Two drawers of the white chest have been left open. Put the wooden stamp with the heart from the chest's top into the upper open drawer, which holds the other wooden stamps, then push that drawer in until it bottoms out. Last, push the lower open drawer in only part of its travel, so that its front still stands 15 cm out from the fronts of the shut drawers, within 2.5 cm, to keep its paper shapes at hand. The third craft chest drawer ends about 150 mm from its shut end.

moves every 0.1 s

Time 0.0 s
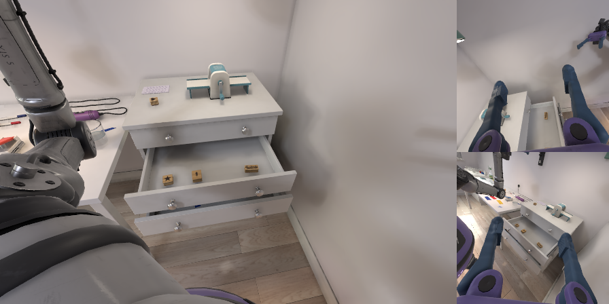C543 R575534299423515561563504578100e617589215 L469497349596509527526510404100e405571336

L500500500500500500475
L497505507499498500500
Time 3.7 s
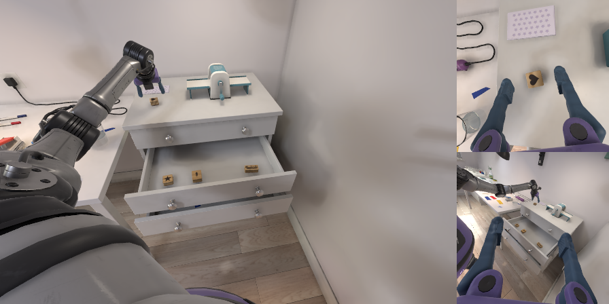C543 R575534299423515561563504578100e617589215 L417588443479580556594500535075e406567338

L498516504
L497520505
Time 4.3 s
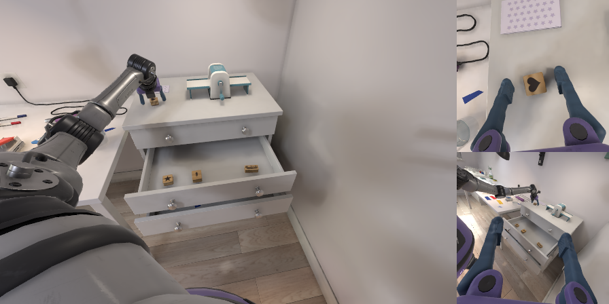C543 R575534299423515561563504578100e617589215 L415599445479580556594500535075e407570338

hold
hold
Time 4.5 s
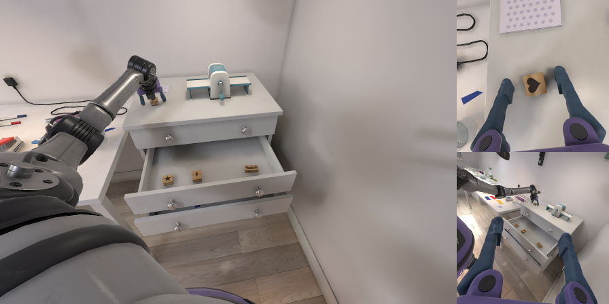C543 R575534299423515561563504578100e617589215 L415599445479580556594500535075e407570338

L501500500500500500460
L500500500500500500460
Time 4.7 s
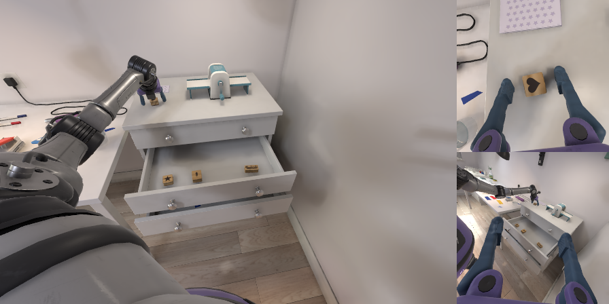C543 R575534299423515561563504578100e617589215 L415599445479580556594500535069e407570338

L500500500500500500460
L500499500500500500468
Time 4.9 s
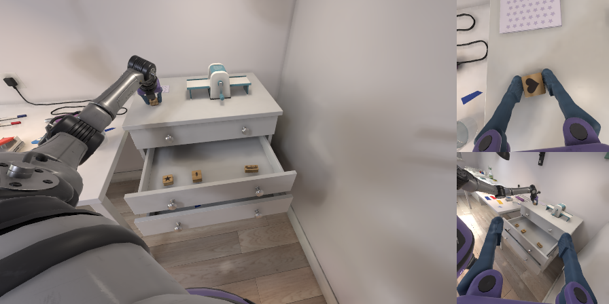C543 R575534299423515561563504578100e617589215 L415599445479580556594500535035e407570338

L500500500
hold
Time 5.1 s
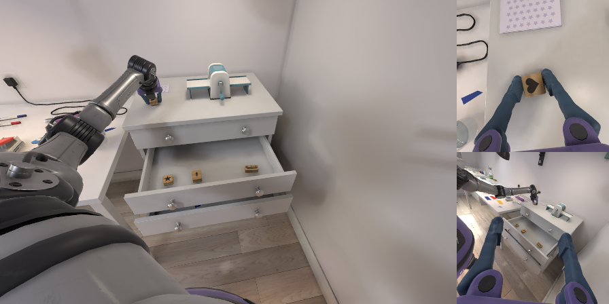C543 R575534299423515561563504578100e617589215 L415599445479580556594500535034e407570338

L500498499
L502488496500500500490
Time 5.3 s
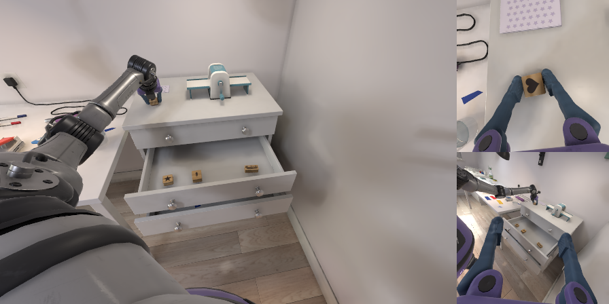C543 R575534299423515561563504578100e617589215 L416598445479580556594500535034e407570338

L505477491
L513473480500502500500
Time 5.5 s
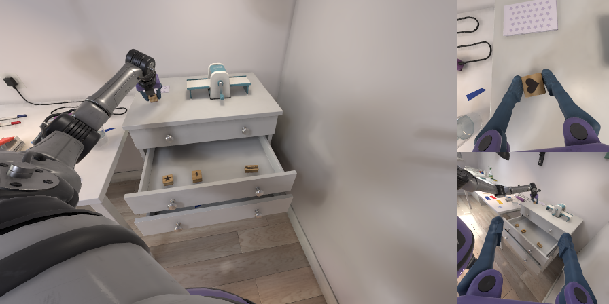C543 R575534299422515561563504578100e617589215 L417592442479580556594500535034e406569338

L522477469500504500500
L529488463499507500500
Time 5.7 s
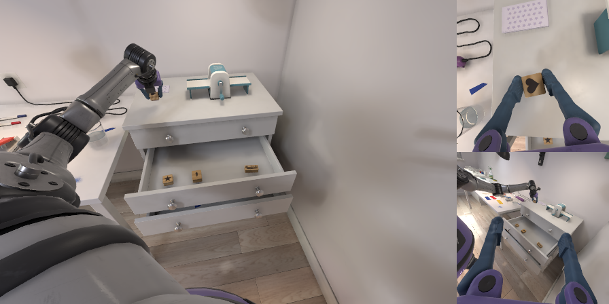C543 R575534299422515561563504578100e617589215 L423588434481580558595500531034e401568335

L533497461499509500500
L534501460499510500500e481498485
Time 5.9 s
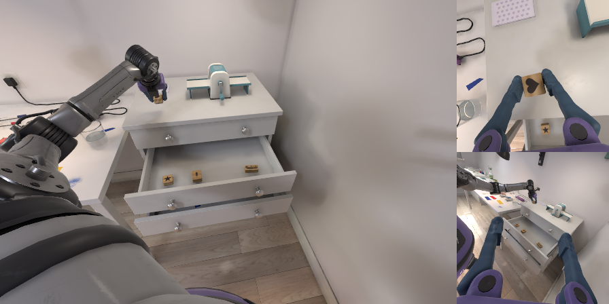C543 R575534299422515561563504578100e617589215 L430588426485580559597500524034e396567331

L534501460499510499500e484499486
L535501460499511499500
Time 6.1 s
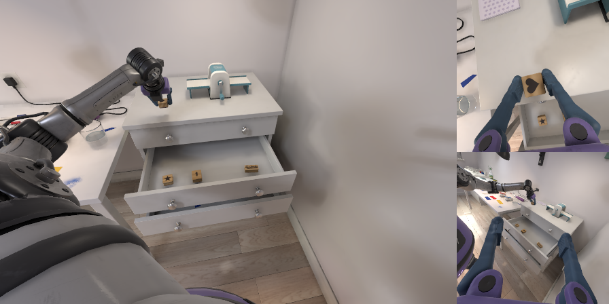C543 R575534299422515561563504578100e617589215 L437587417490580560599500517034e392567328

L535501460499512500500
L535505461499512500500
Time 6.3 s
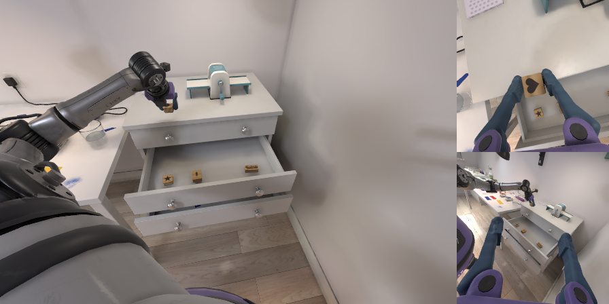C543 R575534299422515561563504578100e617589215 L445588408495580560600500508034e389566326

L535510463499512500500
L535519467499512500500
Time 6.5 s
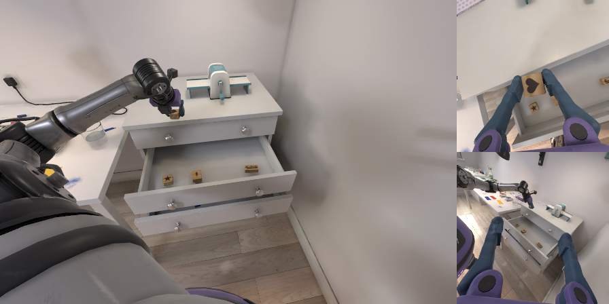C543 R575534299422515561563504578100e617589215 L453590400500580560600501499034e388566324

L533528472499512499500
L529537481500512499500
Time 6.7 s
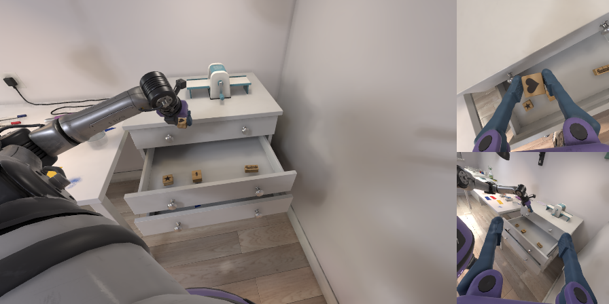C543 R575534299422515561563504578100e617589215 L460597395506580560599500490034e388569323

L525544489500511500500
L519548497500511500500
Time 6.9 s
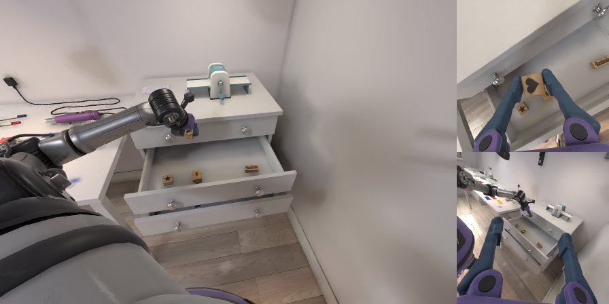C543 R575534299423515561563504578100e617589215 L465607393511580559598500482034e389573322

L515550502500511499500
L513550505500510499500
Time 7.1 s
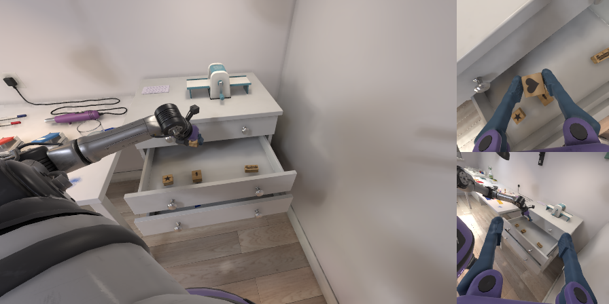C543 R575534299423515561563504578100e617589215 L468618394516580557596500474034e391578320

L512550507500509500500
L511549512500506500500
